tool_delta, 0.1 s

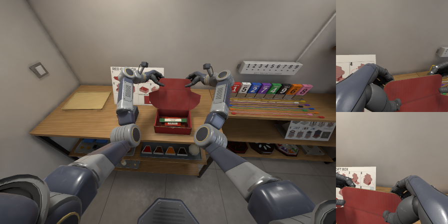R 119 387 624, -73 66 16, 8 -16 98, 30, tips 15 24 124, 21 69 125, 4 69 125, -12 69 122, -27 71 109. L -33 388 635, 75 66 5, -7 16 -98, 31, tips 15 -24 124, 21 -70 125, 4 -70 125, -13 -70 121, -28 -73 110. Base. Head 4 46. Camera 1474, 0 72 69, 100 0 0

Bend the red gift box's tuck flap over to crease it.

R494496506500500500492t500504500i500495500m500495500r500494500l500495500 L494504506500500500493t500496500i500504500m500505500r500505500l500505500 B500500500 E500500
